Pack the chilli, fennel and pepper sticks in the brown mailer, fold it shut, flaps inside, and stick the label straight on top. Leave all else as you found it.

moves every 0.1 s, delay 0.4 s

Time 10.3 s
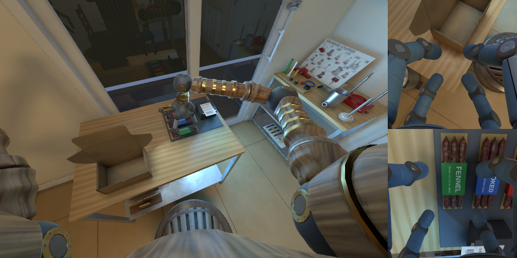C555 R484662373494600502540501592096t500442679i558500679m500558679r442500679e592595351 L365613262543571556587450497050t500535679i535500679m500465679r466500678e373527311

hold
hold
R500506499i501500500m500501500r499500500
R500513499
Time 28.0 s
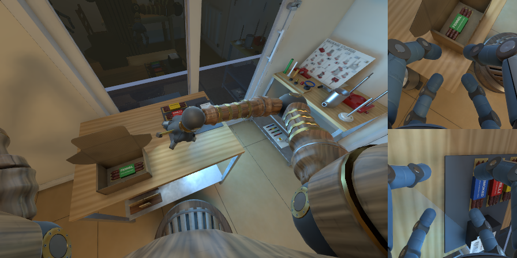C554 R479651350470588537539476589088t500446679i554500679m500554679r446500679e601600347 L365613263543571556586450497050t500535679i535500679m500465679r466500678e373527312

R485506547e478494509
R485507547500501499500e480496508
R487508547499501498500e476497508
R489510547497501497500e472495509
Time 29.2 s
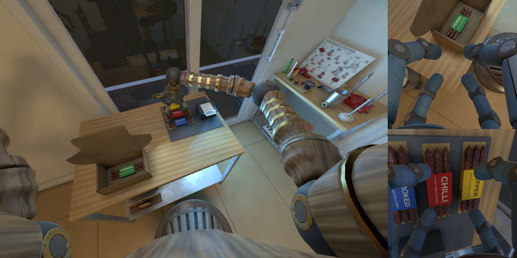C555 R464664414483595525539483591088t500446679i554500679m500554679r446500679e575592356 L365613262543571556587450497050t500535679i535500679m500465679r466500678e373527311

R503504513492502494500
R503502508494502495500
R503501504496501497500
hold
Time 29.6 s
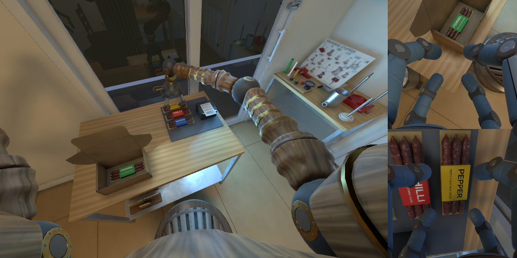C555 R463669429492599512540492591088t500446679i554500679m500554679r446500679e554589357 L365613262543571556587450497050t500535679i535500679m500465679r466500678e373527311

hold
hold
hold
R501506498t500496500i504500500m500504500r496500500
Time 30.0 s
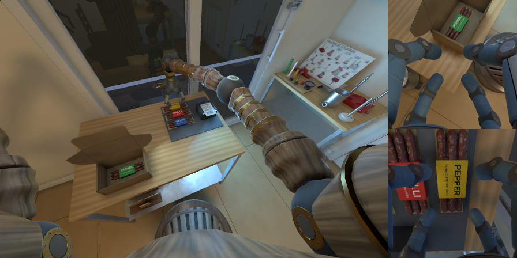C555 R464670433498600503541498591088t500446679i554500679m500554679r446500679e538587355 L365613262543571556587450497050t500535679i535500679m500465679r466500678e373527311

R500513499
R500518499
R500519499
R501518498
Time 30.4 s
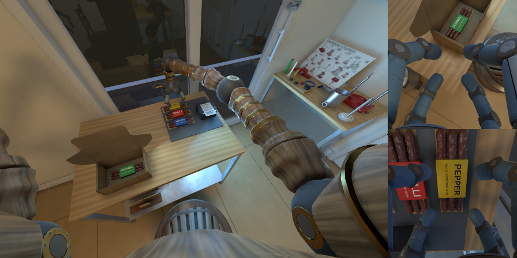C555 R464670433498600503541498591088t500446679i554500679m500554679r446500679e538587355 L365613262543571556587450497050t500535679i535500679m500465679r466500678e373527311

R501514498
R502510499
R501507499
R501504498
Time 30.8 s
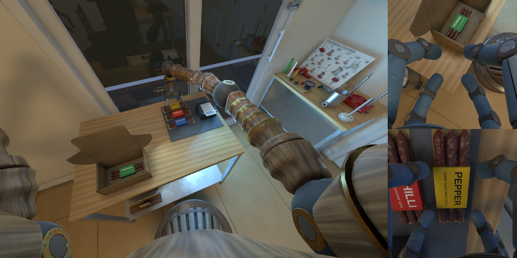C555 R464679433498600503541498591095t500442679i558500679m500558679r443500679e535591354 L365613262543571556587450497050t500535679i535500679m500465679r466500678e373527311

hold
hold
hold
Rt500506500i495500500m500494500r505500500
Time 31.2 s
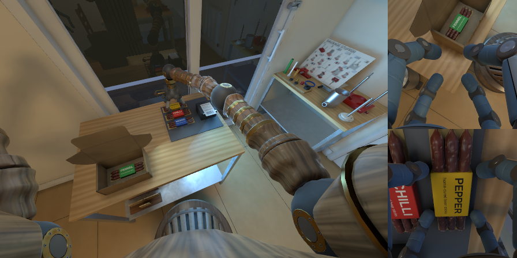C555 R464683433498600503541498591096t500442679i558500679m500558679r443500679e532593353 L365613262543571556587450497050t500535679i535500679m500465679r466500678e373527311

hold
Rt500506500m500494500r505500500
Rt500506500i495500500m500494500r505500500
Rt500506500m500498500r505500500
Rt500502499i498500500m500497499r503500499
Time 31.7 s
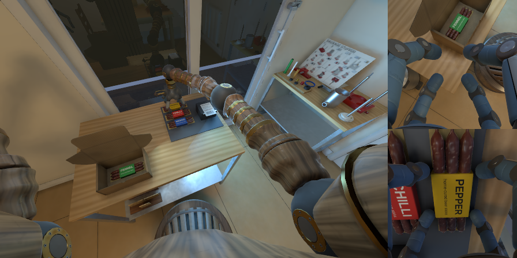C555 R464683433499600503541498591090t500446679i555500679m500555679r445500679e532594352 L365613262543571556587450497050t500535679i535500679m500465679r466500678e373527311

Rt500505498i493499498m499491497r507500498
Rt500508496i487498496m499485495r512501496
R502495499t500509497i486498496m499485496r513501496
R502490499m498488497r512502497
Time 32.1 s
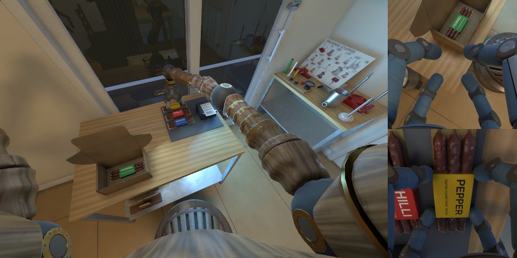C555 R464683433499600503541498591081t500451679i552501679m501551679r449500679e532594352 L365613262543571556587450497050t500535679i535500679m500465679r466500678e373527311

R501482497501500501500r511503497e505491504
R500474494503500502500i489496497r511504497
R500472491506499503500
R499476487508498505500
R499481484509498506500
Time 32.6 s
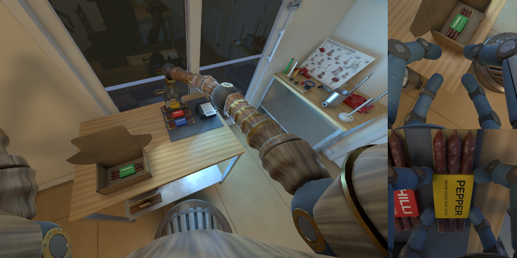C555 R464681433498600504541497591076t500452678i550502678m502548678r451498678e533593353 L365613262543571556587450497050t500535679i535500679m500465679r466500678e373527311

R501483478508498506500i489495497m496489497r510505497e540500502
R503484470507498506500e541500500
R505484463507498506500e541503498
R508485456507499505500i489494497m495489497r510506497e542505495
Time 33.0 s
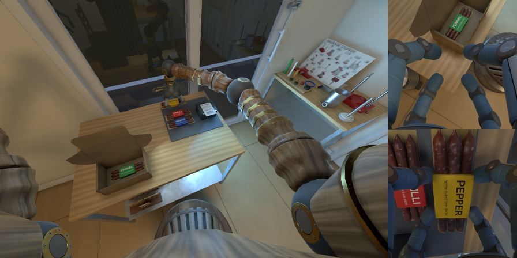C555 R463670429493599514540490591076t500452678i550502678m502548678r451498678e549590356 L365613262543571556586450497050t500535679i535500679m500465679r466500678e373527311

R511485450506499505500e539505494
R511485449506499505500e535504493
R511486450505499504500e531506492
R512487450504499504500i489493497m494490497e526506492
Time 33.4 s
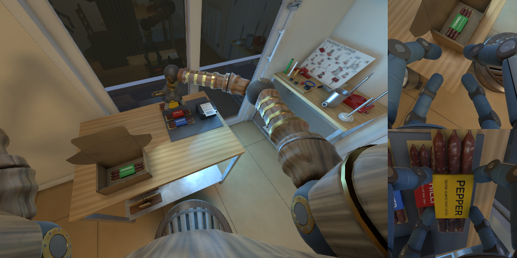C555 R463664416484595526539482590076t500452678i550502678m502548678r451498678e569590357 L365613262543571556586450497050t500535679i535500679m500465679r466500678e373527311

R513489450503499503500e524505492
R515491451501499502500e521503493
R517492451500500502500i489492497r510507497e520505492
R518493451499500502500e518505492
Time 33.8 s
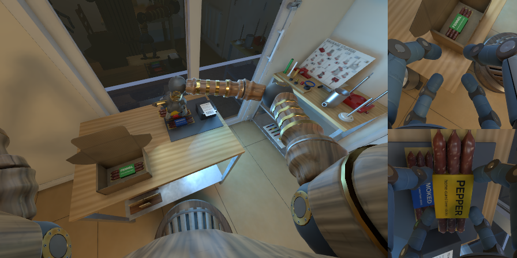C554 R468657394476591535539476589076t500452678i550501678m502548678r451499678e586592354 L365613262543571556586450497050t500535679i535500679m500465679r466500678e373527311

R517493451499499501500e516504493
R517494452499499501500e513505493
R512495452499499501500m493490497r510507497e506507495
R503497451500499500500e493508501
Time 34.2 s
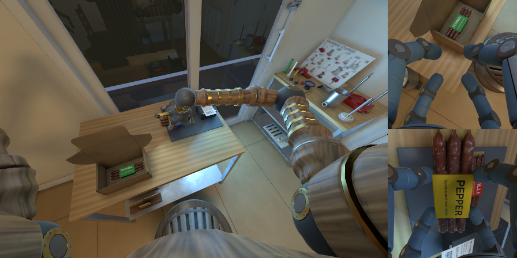C554 R474653372472588538540475588076t500452678i550501678m502548678r451499678e597594350 L365613262543571556586450497050t500535679i535500679m500465679r466500678e373527311

R495499451e480510506
R487501451501500500500e468512509
R480501454e457512511
R473501460500500499500m492490497r510508497e445512511
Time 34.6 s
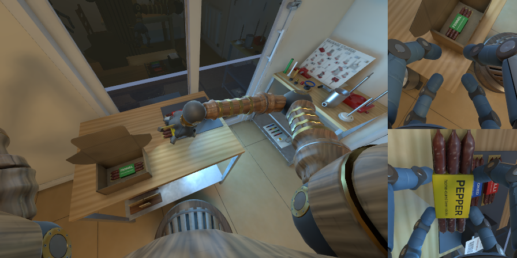C554 R480650351469588537539476589076t500452678i550501678m502548678r451499678e603596347 L365613262543571556587450497050t500535679i535500679m500465679r466500678e373527312

R466501467498501497500e437509511
R459501473497501496500e432506508
R455500477497501496500e433504504
R454500478496501497500e437503499
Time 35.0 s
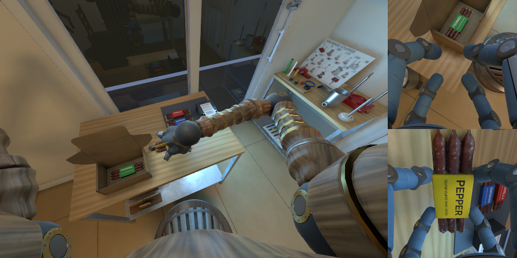C554 R473651331469587538539475589076t500452678i550501678m502548678r451499678e590601350 L365613263543571556587450497050t500535679i535500679m500465679r466500678e373527312

R454500479496500497500e439502494
R453500480496500496500e441500492
R453502482495501496500e444499489
R452504485494501495500e448498487
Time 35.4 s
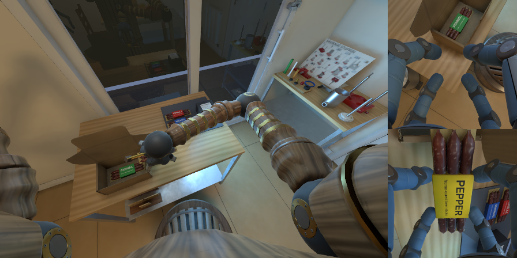C554 R455652319475590535539477589076t500452678i550501678m502548678r451499678e560604353 L365613263543571556587450497050t500535679i535500679m500465679r466500678e373527312

R452505487493501494500e450498484
R453505489493500494500e453496483
R460505492494500496500e461496484
R472503495496500498500e474497488
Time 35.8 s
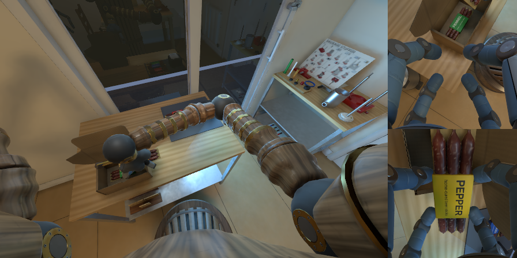C554 R433653311482594528539480590076t500452678i550501678m502548678r451499678e533604350 L365613263543571556587450497050t500535679i535500679m500465679r466500678e374527312

R485501497498500499500
R495499499
R500499499500500501500
hold
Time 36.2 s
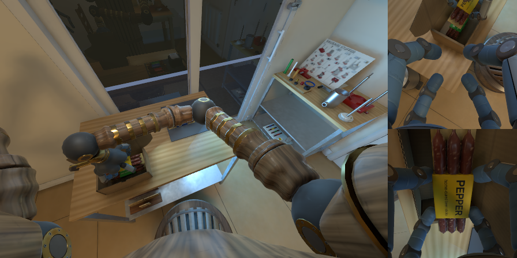C554 R415656306492598519538485591076t500452678i550501678m502548678r451499678e512603342 L365613263543571556587450497050t500535679i535500679m500465679r466500678e374527312

R501499500500500501500
R501503501
R501512502499500500500
R500521503498500499500
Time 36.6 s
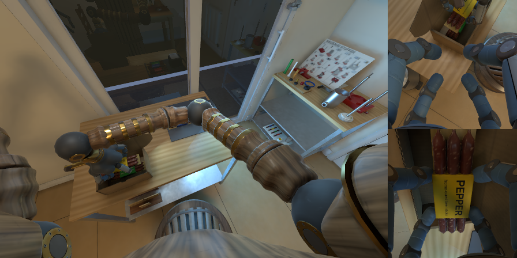C554 R412656305493598518538486591076t500452678i550501678m502548678r451499678e508602340 L365613263543571556587450497050t500535679i535500679m500465679r466500678e374527312

R499527504497500499500e503511497
R499529503e503511497
R501527502499500500500e503512496
R501523501499500500500e502511496
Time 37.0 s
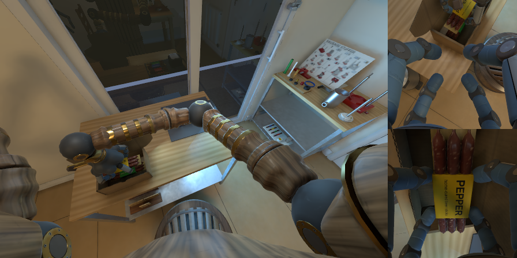C554 R411660306493598516538488592076t500452678i550501678m502548678r451499678e509604340 L365613263543571556587450497050t500535679i535500679m500465679r466500678e374527312

R501519501
R501516500
R501510499500500500500
R501505499
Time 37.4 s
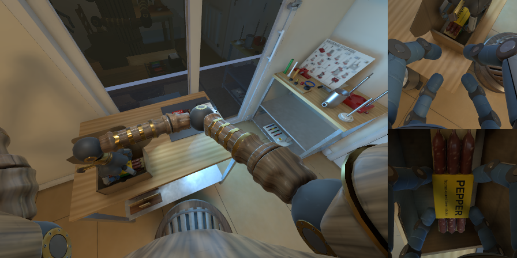C554 R411673308494599513538490592076t500452678i550501678m502548678r451499678e511610338 L365613263543571556587450497050t500535679i535500679m500465679r466500678e374527312

hold
hold
hold
R501499499t500504499i494496499m496494499r506504499
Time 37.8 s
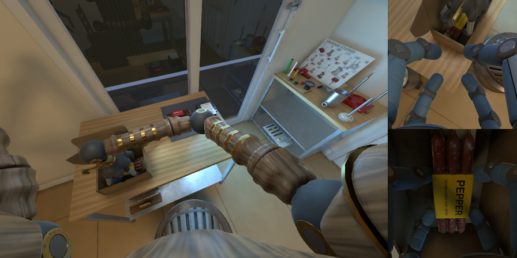C554 R411679308495599513538490592076t500452678i550501678m502548678r451499678e512613337 L365613263543571556587450497050t500535679i535500679m500465679r466500678e374527312

R500499498t500501500i499500500m500499500r501500500
R501498499t500499500i501500500m500501500r499500500
R502497499t500498500i501499500m499501500r498501500
R502494499t500498500i502499500m499502500r498501500
R501489499t500498500r498501500
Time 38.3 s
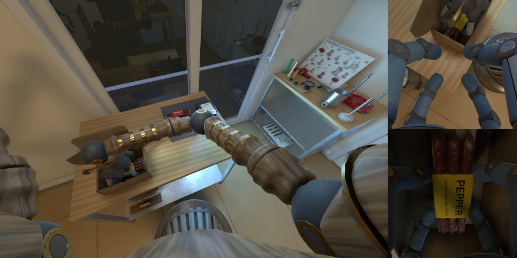C554 R411679308494599513538490592077t500452678i550501678m502548678r451499678e512613337 L365613263543571556587450497050t500535679i535500679m500465679r466500678e374527312

R501480498m499502500e496489503
R502471497501500500500t500498500i500499500m499503500r499501500e496485505
R504463496503500501500i500499500r499501500e496483506
R508459495504500502500m499502500r499501500e498482507
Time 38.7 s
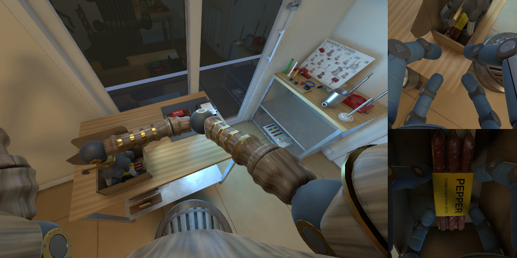C554 R411678308494599513538490592082t500449679i553502679m502550679r449499678e512613337 L365613263543571556587450497050t500535679i535500679m500465679r466500678e374527312

R519464498505500503500i501499500e509486511
R530473502506499504500r499500500e522493514
R541483506507499506500e535499516
R548490508507499506500e544502517
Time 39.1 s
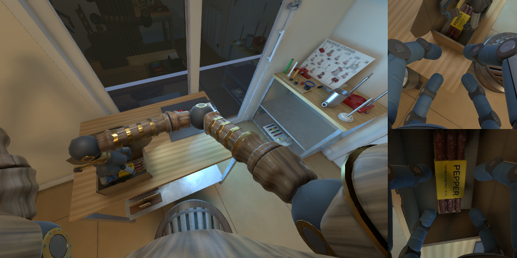C554 R412664307493598516538488592086t500447679i553501679m501553679r448500678e511608339 L365613263543571556586450497050t500535679i535500679m500465679r466500678e374527312

R551494510507499506500e548503515
R550496513506499505500e552503513
R549497516505499504500e554502510
R548498518504500503500e557500509
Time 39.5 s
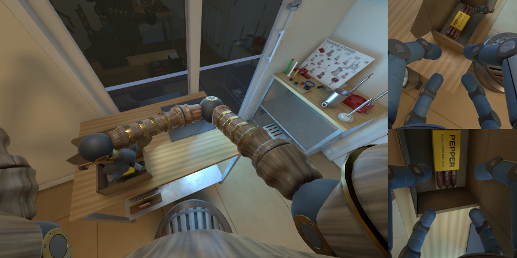C554 R426654309484596525538483591087t500447679i554500679m500554679r447500678e520604346 L365613263543571556586450497050t500535679i535500679m500465679r466500678e374527312

R548499519504500503500e560499506
R548499520504499503500e563498502
R547499521503499503500e566498497
R545499522503499502500e566495494
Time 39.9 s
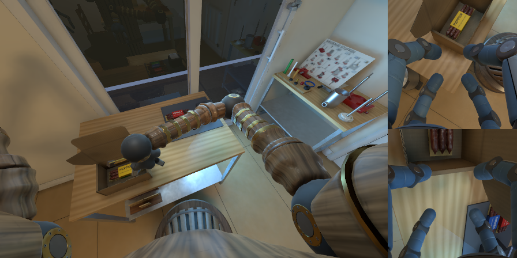C554 R447652316475591533538478590087t500447679i554500679m500554679r447500678e544605352 L365613263543571556586450497050t500535679i535500679m500465679r466500678e374527312

R538499528502500501500e560491492
R530498535500500501500e554489489
R523498542499500500500e548488489
R517499546498500499500e537487491
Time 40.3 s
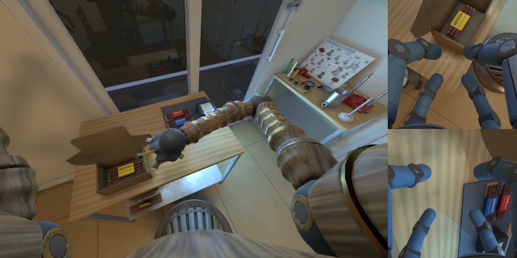C554 R467651325470588537539476589087t500447679i554500679m500554679r447500678e572605353 L365613263543571556586450497050t500535679i535500679m500465679r466500678e373527312

R510501548e522488494
R502502547499501498500e509490500
R494504547498501497500e495492505
R488506547498501497500e486494508
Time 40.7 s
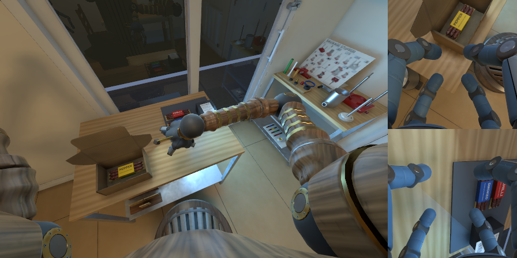C554 R479651342469588537538476589087t500447679i554500679m500554679r447500678e597600348 L365613263543571556586450497050t500535679i535500679m500465679r466500678e373527312

R486508546499501497500e481495509
R487509546498501497500e478495509
R489510546497501497500e477495509
R491513546495501496500e475496509
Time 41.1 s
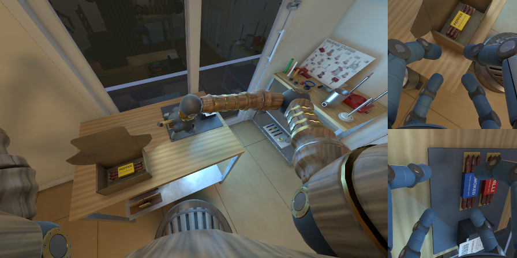C554 R478653364473590534538477590087t500447679i554500679m500554679r447500678e601595348 L365613263543571556587450497050t500535679i535500679m500465679r466500678e373527312

R493516546494501495500e470497509
R495517546493501495500e468498508
R496516544493501494500e466499507
R498516540492501494500e462498507
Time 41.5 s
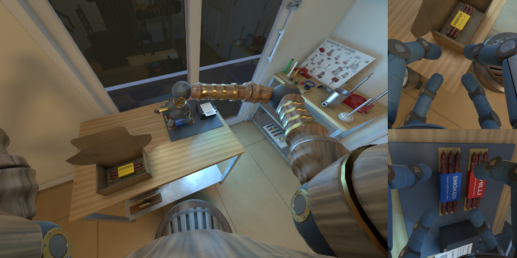C554 R472658384479593530538480590087t500447679i554500679m500554679r447500678e592592352 L365613262543571556587450497050t500535679i535500679m500465679r466500678e373527311

R502514532491502493500
R505510524490502493500
R505506514492501494500
R504503507495501496500
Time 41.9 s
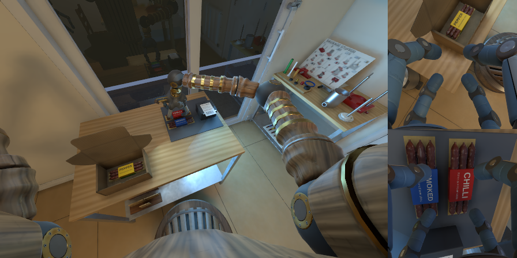C555 R470666404488598518538488592087t500447679i554500679m500554679r447500678e579591355 L365613262543571556587450497050t500535679i535500679m500465679r466500678e373527311

hold
R502499500500500499500
hold
hold
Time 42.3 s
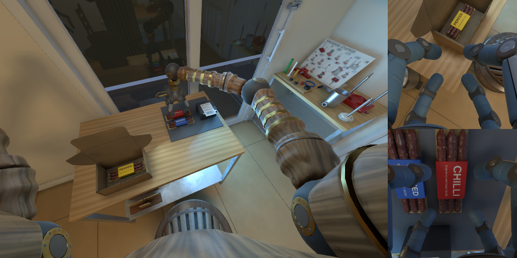C555 R472670413497600504539497592087t500447679i554500679m500554679r447500678e564590357 L365613262543571556587450497050t500535679i535500679m500465679r466500678e373527311

R500506498t500497500i503500500m500503500r497500500
R500513498500501500500t500496500i504500500m500504500r496500500
R500518498
R500520498501501500500e494509498
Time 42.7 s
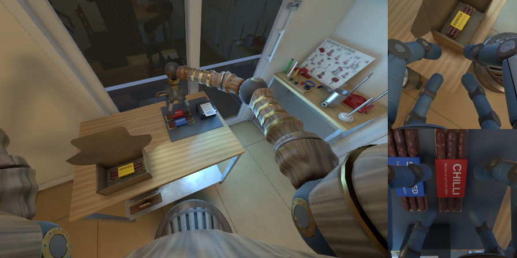C555 R472670414499600503539498592087t500447679i554500679m500554679r447500678e562590357 L365613262543571556587450497050t500535679i535500679m500465679r466500678e373527311

R500517498e495507498
R501513499e495507498
R501510499
R501509499
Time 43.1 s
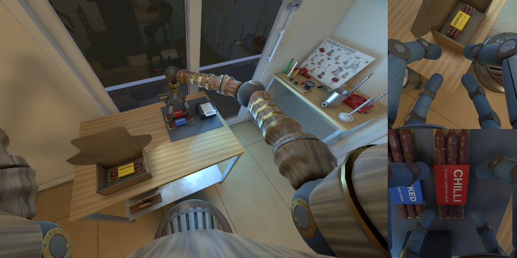C555 R471677414499600503540498592095t500443679i557500679m500557679r443500679e561593357 L365613262543571556587450497050t500535679i535500679m500465679r466500678e373527311

R501504499
hold
hold
hold
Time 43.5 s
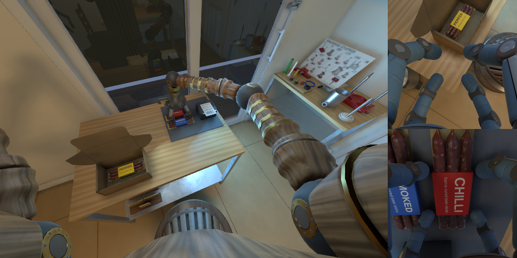C555 R471683414499600503540497591095t500443679i558500679m500557679r443500679e560595356 L365613262543571556587450497050t500535679i535500679m500465679r466500678e373527311

hold
Rt500503500i497500500m500497500r502500500
Rt500505500i495500500m500495500r504500500
Rt500505500r504500500
Rt500505500i495500500m500495500r504500500
Rt500505500i495500500m500495500r504500500
Rt500499500i500501500m500495500r504500500
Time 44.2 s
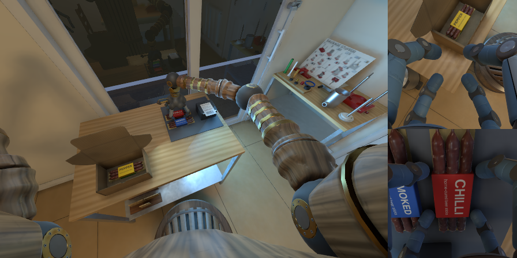C555 R471683414499600504540497591092t500444679i556500679m500556679r443500679e560596356 L365613262543571556587450497050t500535679i535500679m500465679r466500678e373527311

Rt500501500i499500500m499499500r500501500
Rt500505499i494499499m499495499r504500499
Rt500509498i488499497m499490497r509501498
Rt500510497i485499496m499486496r514501497
R501498499i487498496
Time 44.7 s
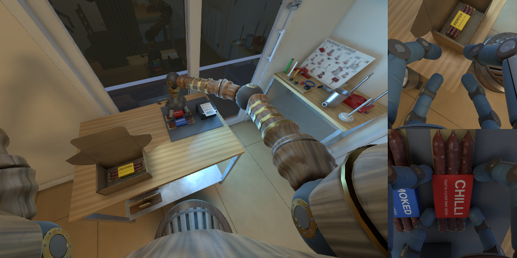C555 R471683414499600504540497591082t500449679i552501679m501551679r448500679e560596356 L365613262543571556587450497050t500535679i535500679m500465679r466500678e373527311

R501493499i488496497m498489497r511502497
R501486499r510503497
R500477496502500502500i488495497r510504497
R498471493504499504500e515489502
R498470486508498505500e525489501
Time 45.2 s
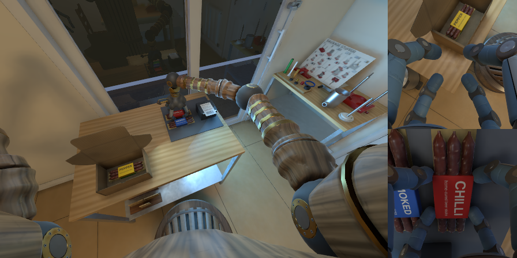C555 R471683414499600504540497591076t500452678i549502678m502548678r451498678e560596356 L365613262543571556587450497050t500535679i535500679m500465679r466500678e373527311

R497472478511497507500e532494499
R500475467510498508500i488494497m496489497r509505497e536500496
R503478459509498507500e536501494
R506480454508499506500e533502493
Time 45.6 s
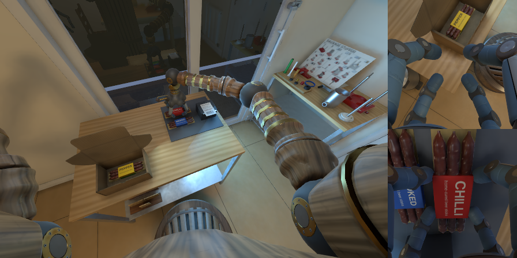C555 R471675412496600507540495592076t500452678i549502678m502548678r452498678e565593356 L365613262543571556586450497050t500535679i535500679m500465679r466500678e373527311

R507481451507499506500i488493496e530504492
R508483450506499506500e527504492
R510484450505499505500e524504492
R513487450504499504500e523506491
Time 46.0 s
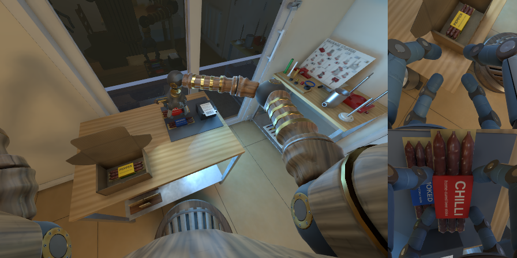C555 R470664400485596523538484591076t500452678i549502678m502548678r451498678e581591355 L365613262543571556586450497050t500535679i535500679m500465679r466500678e373527311

R516490450502499503500i488492497m495490497r510506497e520506491
R517491450501499503500e518506491
R515492450501499503500e515507492
R508495450501499502500e503507497
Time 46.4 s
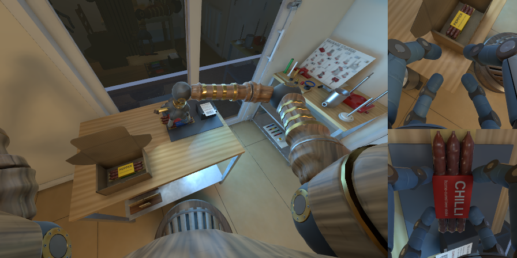C555 R473655379476591533539478590076t500452678i549501678m502548678r451498678e594592352 L365613262543571556586450497050t500535679i535500679m500465679r466500678e373527311

R500497450501499501500e489509502
R491499450501499500500e474511507
R484501451501500500500e461512510
R477501456e449512511
